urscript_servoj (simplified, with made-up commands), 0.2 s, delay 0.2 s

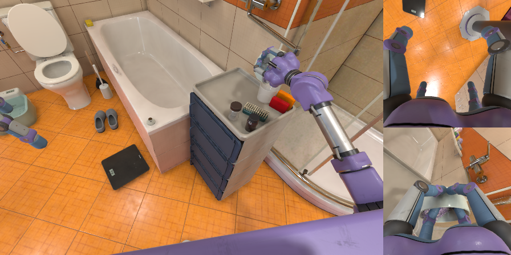R joints 9 39 103 47 -35 90, 763 -423 1099, 98 12 -18, 16 -97 21, 7, tips 0 -15 174, 11 -1 173, -2 12 173, -12 0 172. L joints 24 117 134 -90 109 -87, 329 363 1238, 0 0 -100, 0 -100 0, 195, tips 0 110 179, 110 0 179, 0 -110 179, -110 0 179. Camera 95 -11 1523, 62 -9 -78, -14 -99 0
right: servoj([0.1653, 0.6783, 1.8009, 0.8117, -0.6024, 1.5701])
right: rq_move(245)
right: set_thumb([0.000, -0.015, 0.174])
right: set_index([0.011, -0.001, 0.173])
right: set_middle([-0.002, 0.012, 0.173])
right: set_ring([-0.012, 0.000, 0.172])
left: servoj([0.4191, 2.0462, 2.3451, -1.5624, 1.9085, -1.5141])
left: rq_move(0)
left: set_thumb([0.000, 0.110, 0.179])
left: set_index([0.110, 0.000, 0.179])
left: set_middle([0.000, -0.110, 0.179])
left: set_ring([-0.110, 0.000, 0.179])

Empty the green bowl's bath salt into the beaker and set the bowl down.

right: servoj([0.1573, 0.6839, 1.8053, 0.7968, -0.5796, 1.5644])
right: rq_move(255)
right: set_thumb([-0.004, 0.004, 0.161])
right: set_index([-0.015, 0.006, 0.153])
right: set_middle([0.015, -0.018, 0.146])
right: set_ring([0.018, -0.004, 0.147])
left: servoj([0.4227, 2.0378, 2.3458, -1.5711, 1.9181, -1.5148])
